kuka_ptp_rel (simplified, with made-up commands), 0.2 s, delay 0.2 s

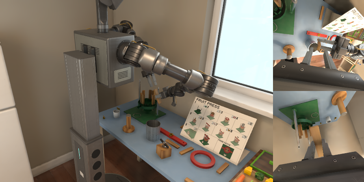R joints 57 54 -91 112 -25 12 47, 410 -127 1034, 0 86 -52, -100 0 1, 23. L joints 100 7 -116 114 -33 -8 12, 409 -73 1108, 0 -51 -86, 0 -86 51, 36. Torso joints 925. Base. Camera -642 -1034 1667, 62 67 -40, 74 -68 1

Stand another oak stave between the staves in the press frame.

R: GRIP(0.0)
L: PTP_REL {A1 -2.55, A2 -1.47, A3 -0.47, A4 -2.46, A5 0.70, A6 -0.97, A7 -1.54}
